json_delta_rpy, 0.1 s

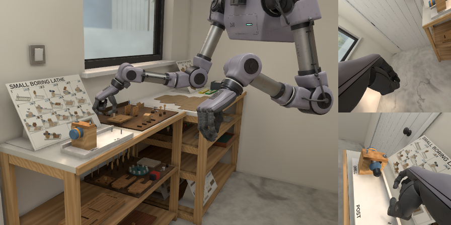R 566 -294 123, -1 0 -100, 100 -5 -1, 13, tips 16 27 109, 23 66 110, 5 44 74, -11 40 66, -27 38 59. L 345 322 213, -3 16 -99, -100 5 4, 0, tips 15 -41 124, 21 -51 125, 5 -50 125, -11 -51 122, -29 -52 109. Base. Camera 743 1069 493, -33 -91 -25, -94 33 4

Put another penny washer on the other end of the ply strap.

{"right": {"position": {"x": -18.9, "y": -12.6, "z": -4.6}, "rotation": {"roll": 0.1, "pitch": -0.1, "yaw": -4.8}}}
